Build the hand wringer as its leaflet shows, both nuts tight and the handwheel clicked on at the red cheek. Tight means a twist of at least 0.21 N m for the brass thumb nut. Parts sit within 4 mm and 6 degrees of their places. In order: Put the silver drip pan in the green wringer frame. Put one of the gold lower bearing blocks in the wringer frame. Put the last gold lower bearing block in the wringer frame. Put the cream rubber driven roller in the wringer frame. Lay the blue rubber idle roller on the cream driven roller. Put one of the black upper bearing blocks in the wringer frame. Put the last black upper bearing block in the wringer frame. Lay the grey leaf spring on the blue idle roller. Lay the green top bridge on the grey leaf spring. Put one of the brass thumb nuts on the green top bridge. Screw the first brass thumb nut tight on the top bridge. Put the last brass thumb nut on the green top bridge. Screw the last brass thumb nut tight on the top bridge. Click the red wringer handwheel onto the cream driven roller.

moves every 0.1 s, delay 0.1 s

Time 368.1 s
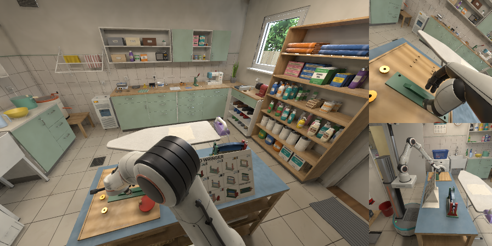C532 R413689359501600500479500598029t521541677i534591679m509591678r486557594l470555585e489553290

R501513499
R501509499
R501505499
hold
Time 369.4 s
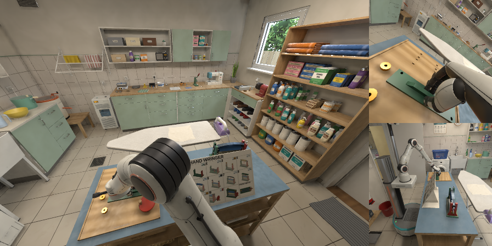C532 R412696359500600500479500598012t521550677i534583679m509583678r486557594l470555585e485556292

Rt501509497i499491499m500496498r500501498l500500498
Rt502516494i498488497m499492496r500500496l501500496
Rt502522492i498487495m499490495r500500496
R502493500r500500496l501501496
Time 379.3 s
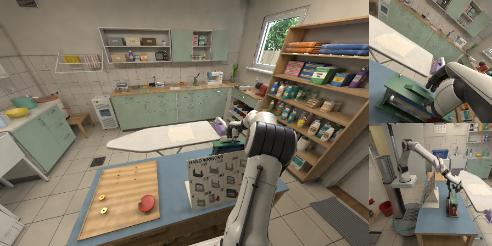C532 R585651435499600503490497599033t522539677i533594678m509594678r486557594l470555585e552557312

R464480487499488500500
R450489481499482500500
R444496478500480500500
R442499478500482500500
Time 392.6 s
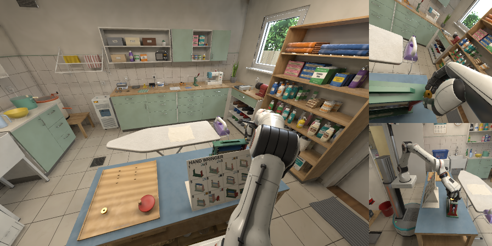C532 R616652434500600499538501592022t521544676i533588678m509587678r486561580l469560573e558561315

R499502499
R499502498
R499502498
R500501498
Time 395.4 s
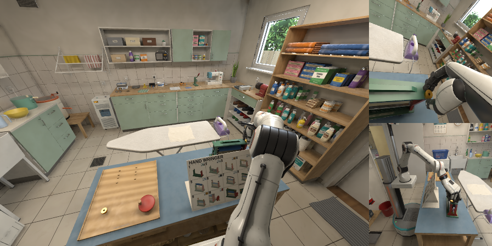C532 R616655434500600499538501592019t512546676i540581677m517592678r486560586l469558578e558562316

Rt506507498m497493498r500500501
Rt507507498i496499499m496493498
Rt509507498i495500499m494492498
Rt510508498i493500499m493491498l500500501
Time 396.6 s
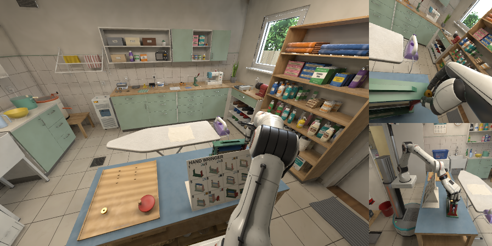C532 R616655434500600499538501592023t531544676i525593678m500583678r486560588l469558579e558562316

Rt488497500i512497500m508509500
Rt482499500i515492500m514510500
Rt484501500i512491500m514508500
Rt492505500i505492500m508501500
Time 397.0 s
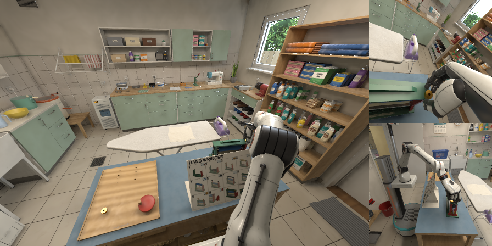C532 R616655434500600499538501592029t516540676i540589678m511593678r486560588l469558579e558562316

Rt500509499i498493499m503495499
Rt504512499i495493499m500492499
Rt505509499m499493499
Rt506508499i497498500
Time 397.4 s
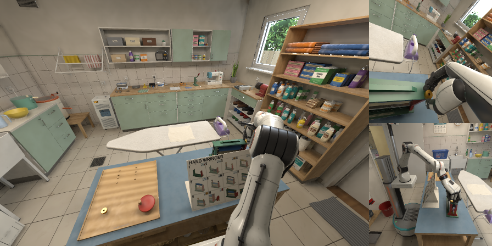C532 R616655434500600499538501592019t512546676i540581677m516591678r486560588l469558579e558562316

Rt507508498i496499499m497493498
Rt508508498i495500499m495493498
Rt509508498i494500499m494492498
Rt510509497i493500498m493491498
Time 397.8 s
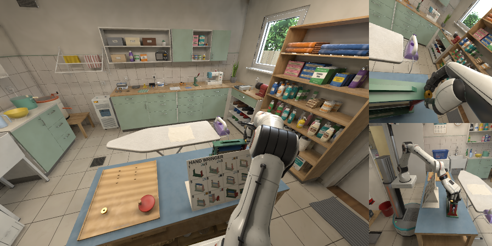C532 R616655434500600499538501592020t517545677i536585678m513590678r486560588l469558579e558562316

Rt510509497i493499498m494490498
Rt509510497i493498498m495490498
Ri494497499m497491498
Rt504501500i497501500m497497500
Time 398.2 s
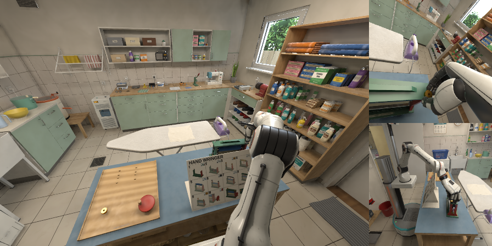C532 R616655434500600499538501592020t527545676i527590678m505583678r486560588l469558579e558562316

Rt503498500i499503500m496500500
Rt503497500i501505500m496501500
Rt499496500i504503500m499504500
Rt491496500i509499500m505508500
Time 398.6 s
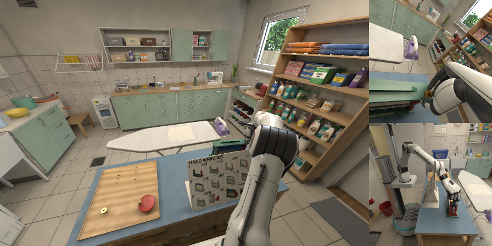C532 R616655434500600499538501592024t531543676i525594678m500583678r486560588l469558579e558562316

Rt484498500i514493500m512510500
Rt482501500i514490500m514509500
Rt489503500i508492500m510504500
Rt497507499i500493499m505498499
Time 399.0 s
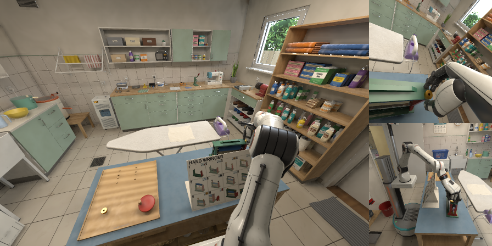C532 R616655434500600499538501592028t513541677i542587678m513594678r486560588l469558579e558562316

Rt502511499i496493499m501493499
Rt504511499i495494499m500492499
Rt505509499i497497500m499493499
Rt506508498i497499499m497493498
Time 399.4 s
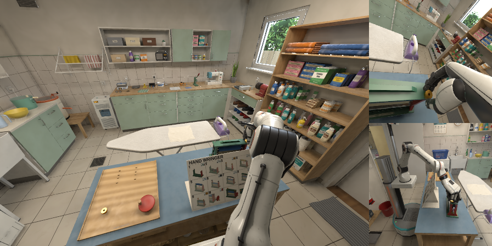C532 R616655434500600499538501592019t512546677i539581678m517591678r486560588l469558579e558562316

Rt508508498i496500499m495493498
Rt509508498i494500499m494492498
Rt510509498i493500499m494491498
Rt510509497i493499498m494490498
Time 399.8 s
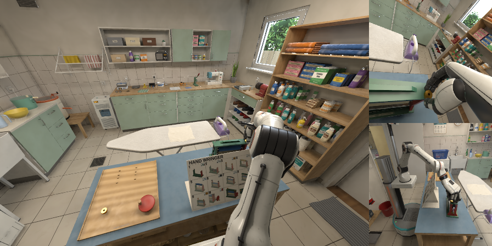C532 R616655434500600499538501592021t517545677i536585678m513590678r486560588l469558579e558562316

Rt509510497i493498498m494490498
Rt507510497i494497498m496490498
Rt505510497i495496499
Rt503499500i498502500m497499500
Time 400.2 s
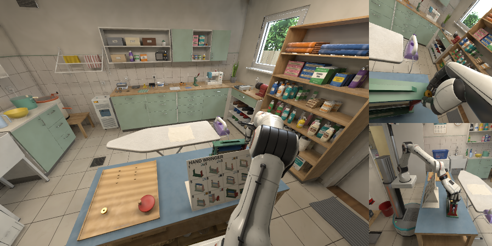C532 R616655434500600499538501592019t528546677i526590678m504582678r486560588l469558579e558562316

Rt503496500i500505500m496501500
Rt501496500i502504500m496503500
Rt495496500i507501500m502506500
Rt486497500i513496500m509510500
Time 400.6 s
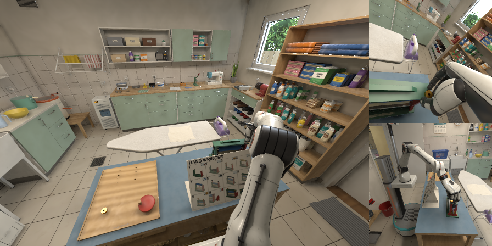C532 R616655434500600499538501592025t531542676i526594678m500584678r486560588l469558579e558562316

Rt482500500i515492500m514510500
Rt485502500i510491500m512506500
Rt494506499i503492499m507500499
Rt501510499i497493499m503495499
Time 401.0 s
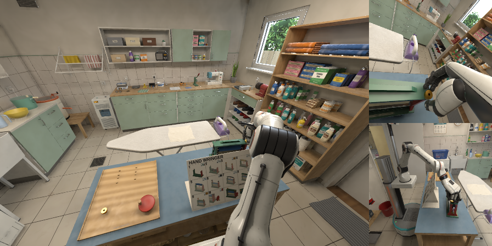C532 R616655434500600499538501592027t511542677i542586678m515594678r486560588l469558579e558562316

Rt504512499i495493499m500492499
Rt505509499i496496500m499493499
Rt506508498i497498499
Rt507508498i497499499m496493498
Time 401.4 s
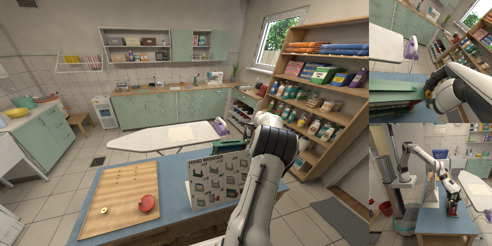C532 R616655434500600499538501592019t513546677i539582678m516591678r486560588l469558579e558562316

Rt509508498i495500499m495492498
Rt510508498i494500499m493491498
Rt510509497i493500498m493491498
Rt509510497i493499498m494490498
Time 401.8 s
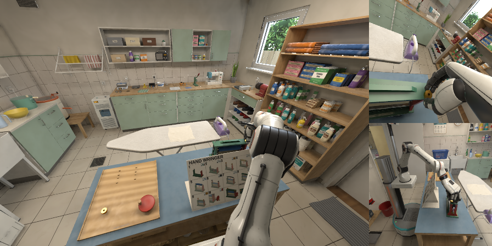C532 R616655434500600499538501592021t520545677i534587678m510588678r486560588l469558579e558562316

Rt508510497i493498498m496490498
Rt506510498i494496499m497491499
Rt504500500i497501500m497497500
Rt503497500i500504500m496501500
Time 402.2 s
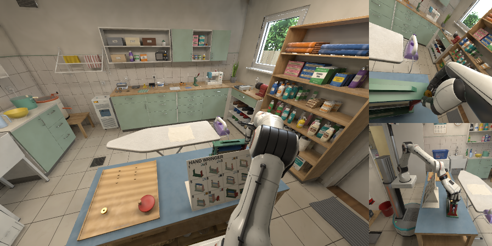C532 R616655434500600499538501592018t529546676i525590678m503581678r486560588l469558579e558562316

Rt502496500i501505500m496503500
Rt497496500i505502500m500505500
Rt489496500i510498500m506508500
Rt483499500i515493500m513510500
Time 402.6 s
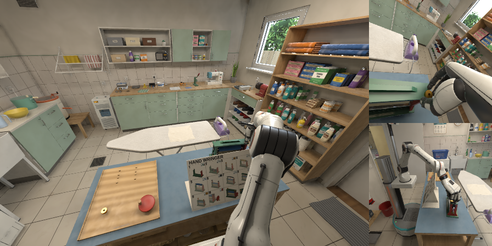C532 R616655434500600499538501592027t529541677i528594678m501586678r486560588l469558579e558562316

Rt483501500i513491500m514508500
Rt490504500i506492500m510503500
Rt498508499i499492499m504497499
Rt503511499i495493499m501493499
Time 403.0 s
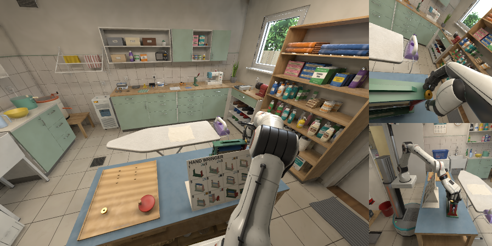C532 R616655434500600499538501592025t511543677i542585678m516594678r486560588l469558579e558562316

Rt506510499m499492499
hold
Rt507508498i497498499m497493498
Rt508508498i495500499m495493498
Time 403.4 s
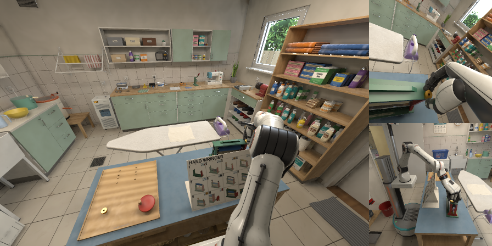C532 R616655434500600499538501592019t513546677i539582678m517591679r486560588l469558579e558562316

Rt509508498i494500499m494492498
Rt510509497i493500498m493491498
Rt510510497i493499498m494490498
Rt509510497i493498498m495490498
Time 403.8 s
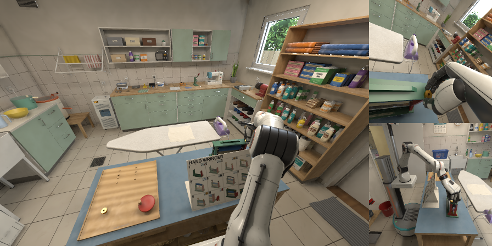C532 R616655434500600499538501592021t522545677i532588678m509587678r486560588l469558579e558562316

Rt507511497i494497499m496490498
Rt504501500i496501500m497496500
Rt503499500i498503500m496499500
Rt503496500i500505500m496502500
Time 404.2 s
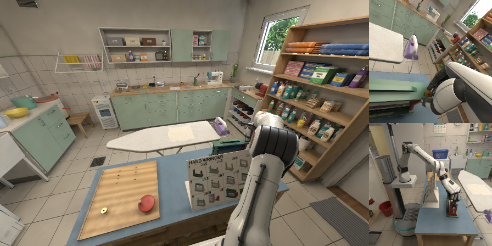C532 R616655434500600499538501592020t529545677i525591678m503582678r486560588l469558579e558562316

Rt500496500i503503500m498503500
R499499498t493496500i509500500m504507500
Rt485498500i514494500m510510500
Rt482500500i514491500m514509500
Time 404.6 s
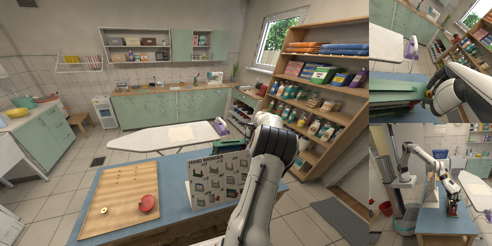C532 R616655434500600499538501592028t526541677i531594678m503587678r486560588l469558579e558562316

Rt487503500i509491500m511505500
Rt495506499i502493499m506499499
Rt501510499i497493499m502494499
Rt504511498i495493499m500492499
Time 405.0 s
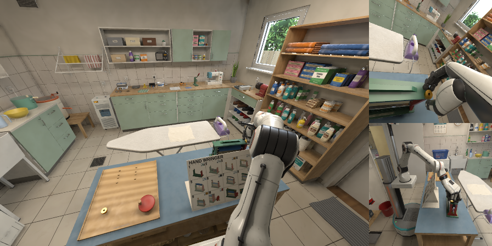C532 R616655434500600499538501592022t511545676i542583677m516593678r486560588l469558579e558562316

Rt505508499i496497500m499493499
R499499499t506508498i496498499m498493498
Rt507508498i496499499m496493498
Rt509508498i495500499m494492498
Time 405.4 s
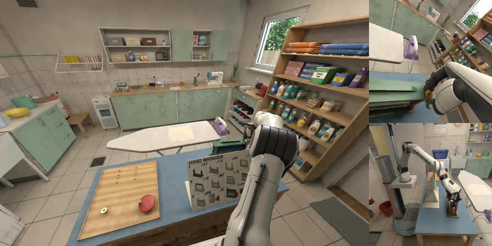C532 R616655434500600499538501592019t513546676i538582678m516591678r486560588l469558579e558562316

Rt510508498i494501499m493491498
Rt510509498i493500499m493490498
Rt509510497i492499498m495490498
Rt508510497i493497498m496490498
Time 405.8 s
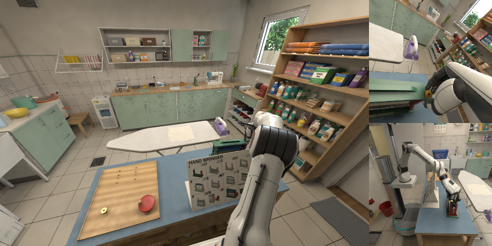C532 R616655434500600499538501592021t523545677i531588678m507586678r486560588l469558579e558562316

Rt506510497i495496498m498491498
Rt504500500i498502500m497498500
Rt503496500i500504500m496501500
Ri501504500m496503500
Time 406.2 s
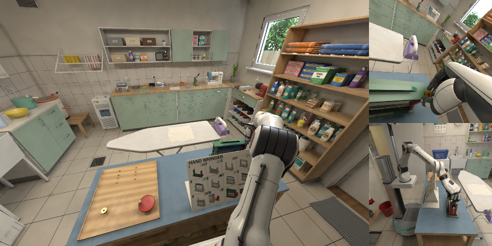C532 R616655434500600499538501592020t530545676i525592678m502582678r486560588l469558579e558562316

Rt496495500i506502500m501506500
Rt487497500i512497500m508509500
Rt482499500i515492500m514510500
Rt484501500i512491500m513507500
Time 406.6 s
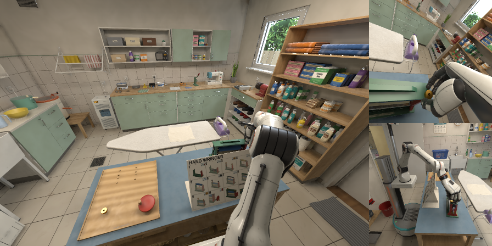C532 R616655434500600499538501592029t523541676i535592678m505590678r486560588l469558579e558562316

Rt492505500i504492500m508501500
Rt499509499i498493499m503495499
Rt503512499i495493499m500492499
Rt505509499m499493499
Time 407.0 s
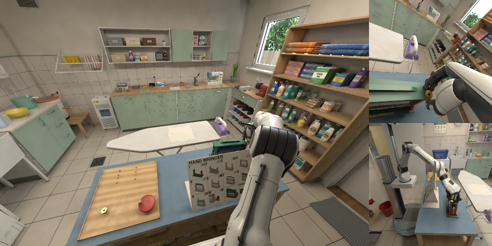C532 R616655434500600499538501592020t512545676i541582677m516592678r486560588l469558579e558562316

Rt506508499i497498500
Rt507508498i496499499m497493498
Rt508508498i495500499m495492498
Rt509508498i494500499m493491498
